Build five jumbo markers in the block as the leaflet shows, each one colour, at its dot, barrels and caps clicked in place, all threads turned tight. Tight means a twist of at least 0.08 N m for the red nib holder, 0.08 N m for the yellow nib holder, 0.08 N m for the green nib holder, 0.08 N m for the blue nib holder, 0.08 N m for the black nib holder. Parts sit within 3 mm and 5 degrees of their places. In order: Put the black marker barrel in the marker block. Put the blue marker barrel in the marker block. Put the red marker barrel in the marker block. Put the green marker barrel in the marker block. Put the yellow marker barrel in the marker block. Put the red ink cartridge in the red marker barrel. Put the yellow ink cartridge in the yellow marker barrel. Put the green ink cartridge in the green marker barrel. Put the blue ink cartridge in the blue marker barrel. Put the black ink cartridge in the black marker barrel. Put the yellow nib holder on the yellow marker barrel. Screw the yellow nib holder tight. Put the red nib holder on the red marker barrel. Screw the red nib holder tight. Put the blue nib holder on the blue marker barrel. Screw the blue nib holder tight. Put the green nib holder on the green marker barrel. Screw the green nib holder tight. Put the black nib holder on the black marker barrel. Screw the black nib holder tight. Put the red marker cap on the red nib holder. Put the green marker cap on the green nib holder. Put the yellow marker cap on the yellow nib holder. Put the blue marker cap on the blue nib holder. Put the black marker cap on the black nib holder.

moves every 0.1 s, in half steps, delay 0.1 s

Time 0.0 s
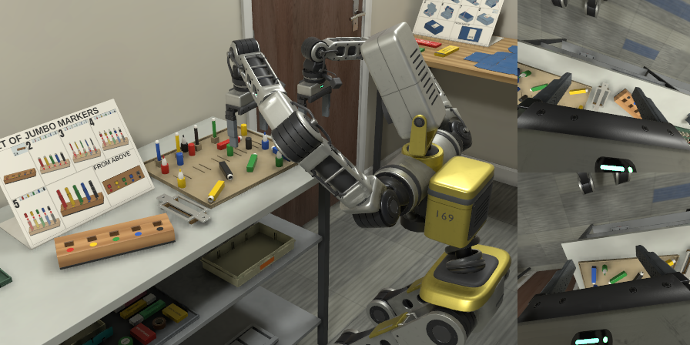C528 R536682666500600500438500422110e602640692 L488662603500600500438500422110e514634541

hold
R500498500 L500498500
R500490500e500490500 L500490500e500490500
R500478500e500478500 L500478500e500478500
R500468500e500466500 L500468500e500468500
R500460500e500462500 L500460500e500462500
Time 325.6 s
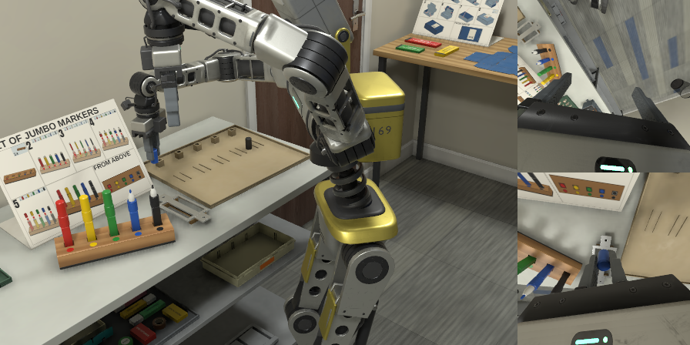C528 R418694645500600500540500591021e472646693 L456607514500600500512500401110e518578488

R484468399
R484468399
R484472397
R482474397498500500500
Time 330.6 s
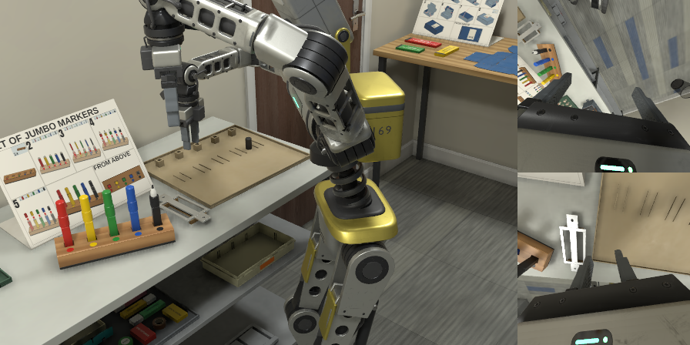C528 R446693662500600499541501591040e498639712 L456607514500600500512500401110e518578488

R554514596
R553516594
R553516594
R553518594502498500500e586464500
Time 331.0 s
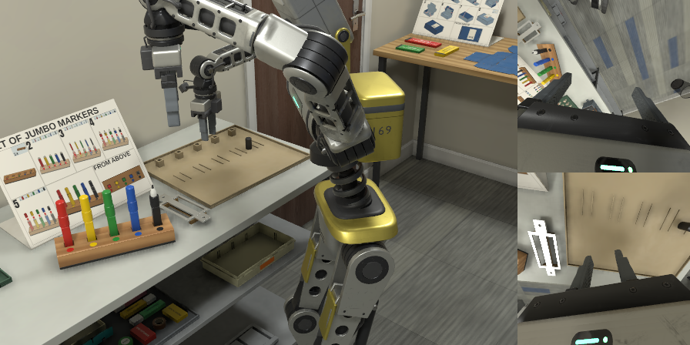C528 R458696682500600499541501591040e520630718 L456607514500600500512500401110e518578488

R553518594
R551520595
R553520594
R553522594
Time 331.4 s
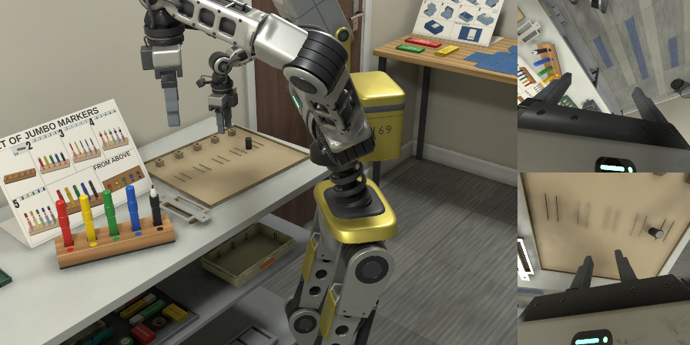C528 R469700702500600500540500592040e536623717 L456607514500600500512500401110e518578488

R551524593
R548528589e527494492
R546530582500498500500e521504495
R533532560
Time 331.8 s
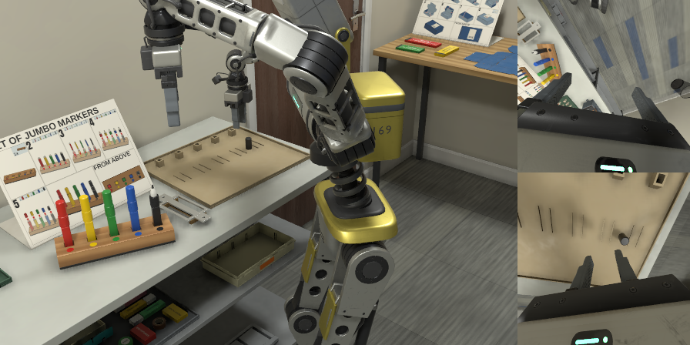C528 R480706722500600500540500592040e545619714 L456607514500600500512500401110e518578488

R519532537
R508522515
hold
hold
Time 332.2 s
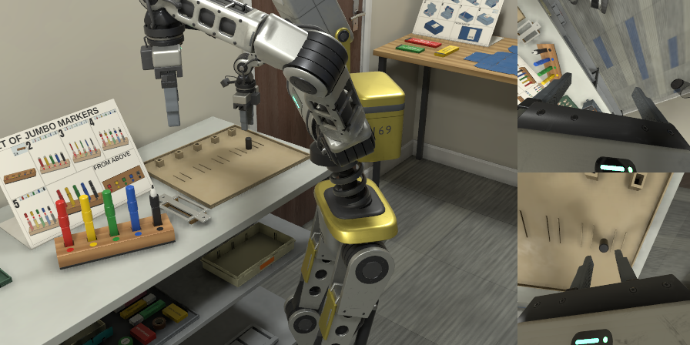C528 R485712731500600500539500592040e545620714 L456607514500600500512500401110e518578488

hold
R500518500
R500538500
R498550500500502500500
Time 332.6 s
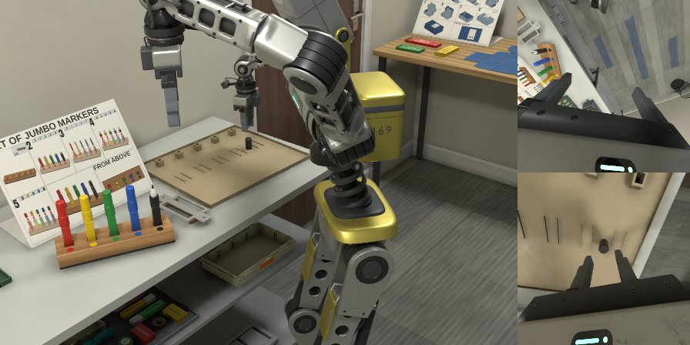C528 R485714731500600500539500592040e545620715 L456607514500600500512500401110e518578488

R498550500
R500544500
R500536500
R500528500
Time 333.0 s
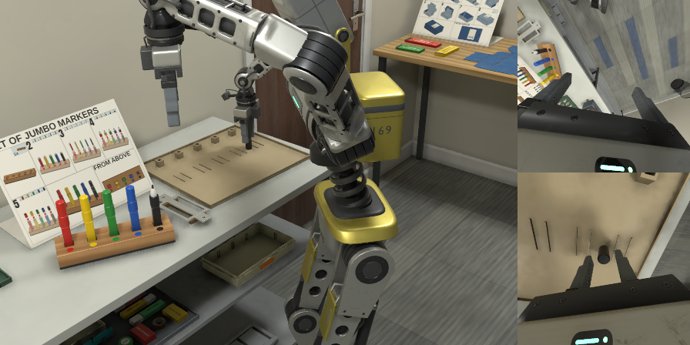C528 R485724731500600500540500592040e539623716 L456607514500600500512500401110e518578488

R500520500
R500510500
hold
hold
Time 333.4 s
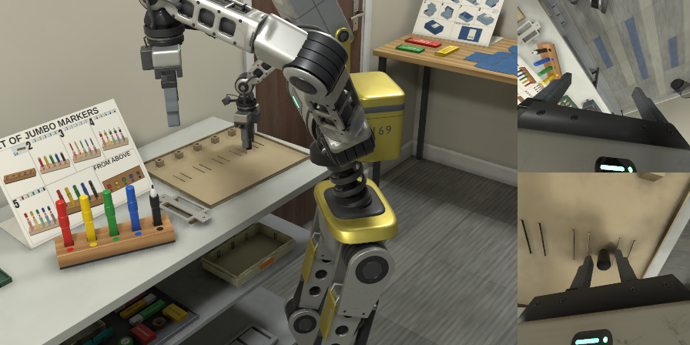C528 R485728731500600500540500592040e536624717 L456607514500600500512500401110e518578488

R500500500500500500460
hold
hold
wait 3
R496474493
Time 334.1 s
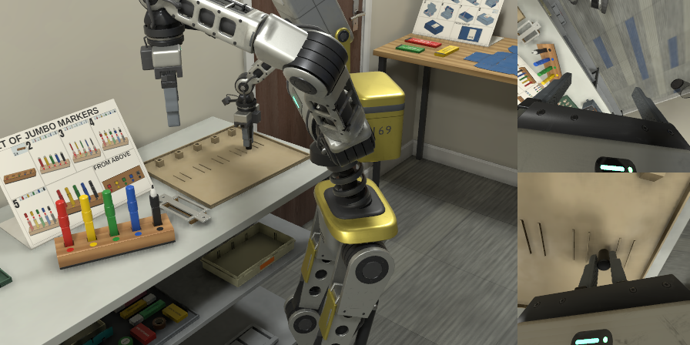C528 R485728731500600500540500592021e536624717 L456607514500600500512500401110e518578488

R491450480e527486493
R478442452e525490494
R466446426
R456452412
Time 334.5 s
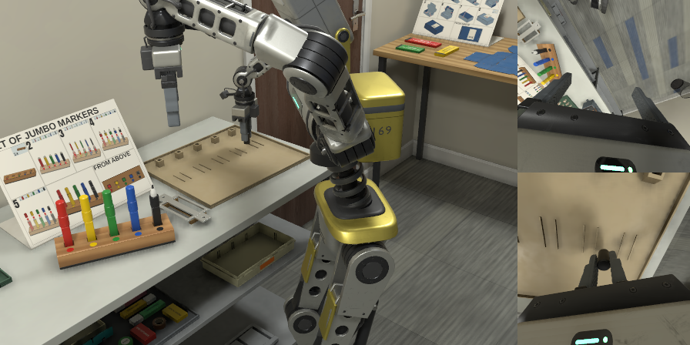C528 R483720726500600500540500592021e540622716 L456607514500600500512500401110e518578488

R455458406
R454464404
R454464404
R454466404
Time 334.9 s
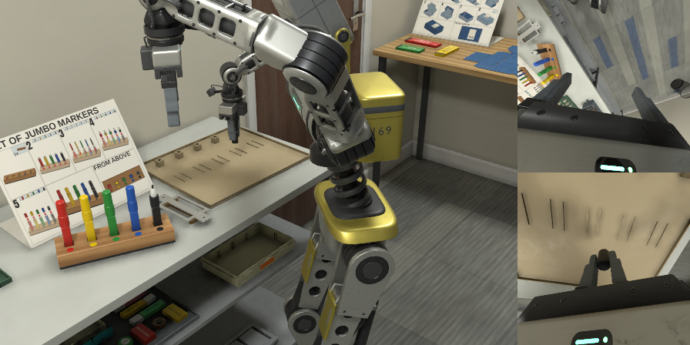C528 R473710707500600500540500592021e537622716 L456607514500600500512500401110e518578488

R454466402500502500500
R454468402
R454468402
R454468402
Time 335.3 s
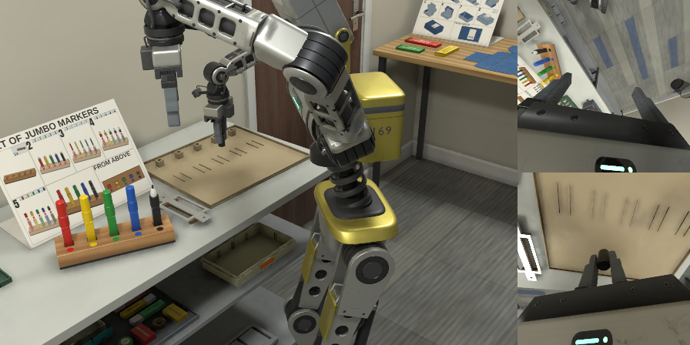C528 R464703686500600501541499591021e525628718 L456607514500600500512500401110e518578488

R454470402
R454472402
R452470402498502500500e398526469
R452470402e395520455
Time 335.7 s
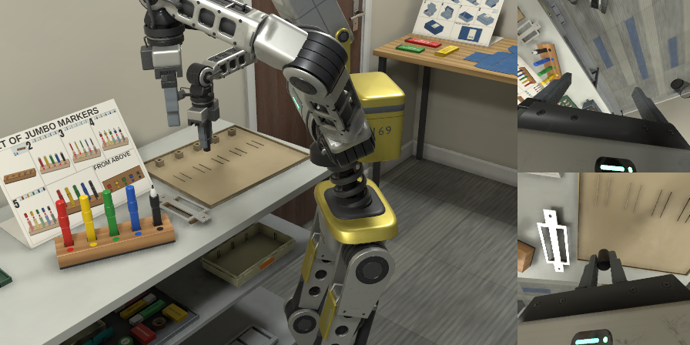C528 R454696665500600501541499591021e505637715 L456607514500600500512500401110e518578488

R452472402
R454476402
R454474402
R454474402
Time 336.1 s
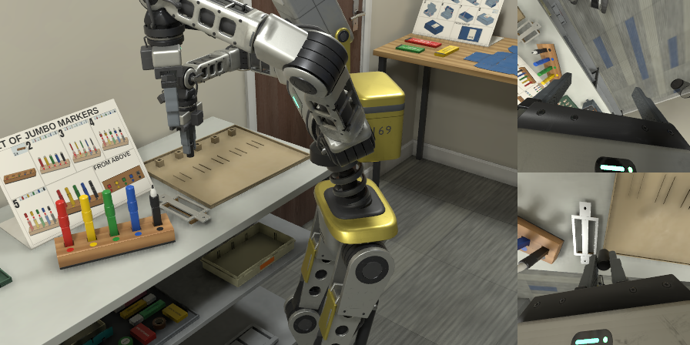C528 R444690644500600500541500591021e483641704 L456607514500600500512500401110e518578488

R452476401
R452478401500502500500
R454480400
R454484402
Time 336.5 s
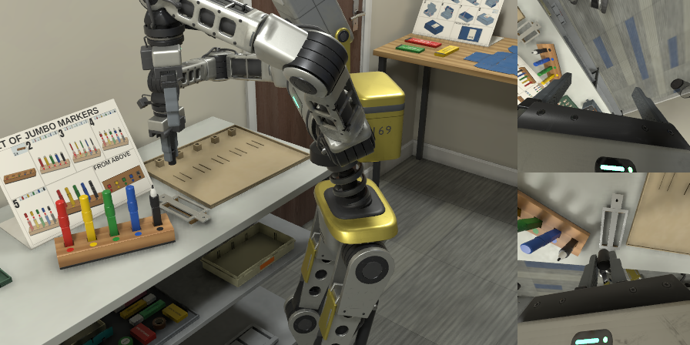C528 R434685622501600500542500591021e466642686 L456607514500600500512500401110e518578488

R458492409
R468508434
R480520460
R490516482
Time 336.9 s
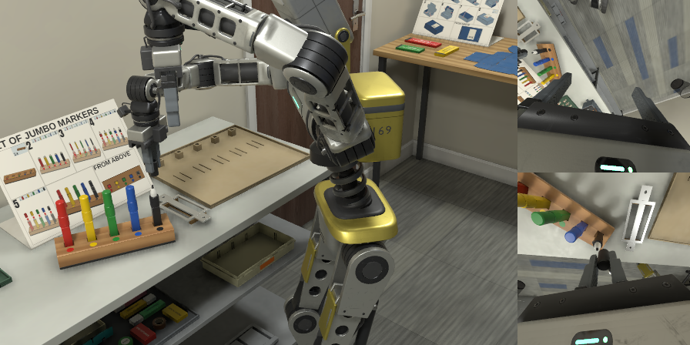C528 R425683604501600501542499591021e456641667 L456607514500600500512500401110e518578488

hold
hold
hold
R500508502
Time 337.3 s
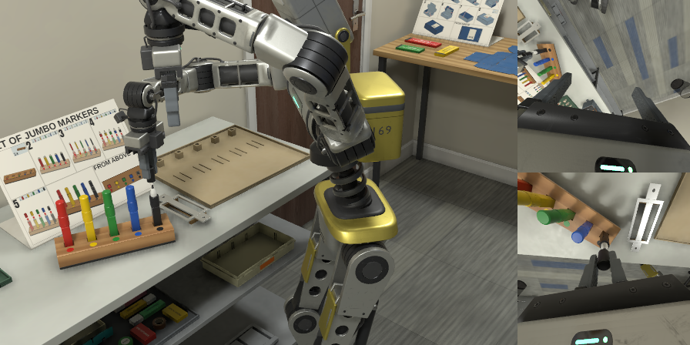C528 R424685602500600500542500591021e455642665 L456607514500600500512500401110e518578488

R503516503
R503520503
R500520502
R500524500
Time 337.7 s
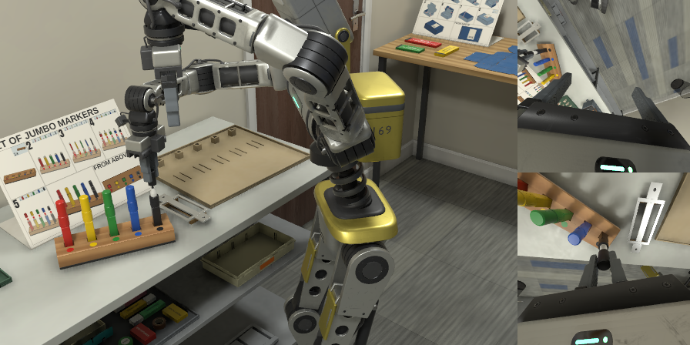C528 R424688602500600500542500591021e456644666 L456607514500600500512500401110e518578488

R500530500
R500532500
R498528500
R500524500
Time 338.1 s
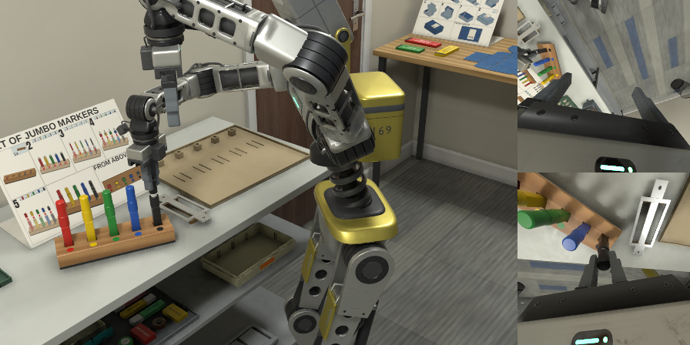C528 R424695602500600500542500591021e456646666 L456607514500600500512500401110e518578488

R500520500
R500520500
R500524502
R500524502
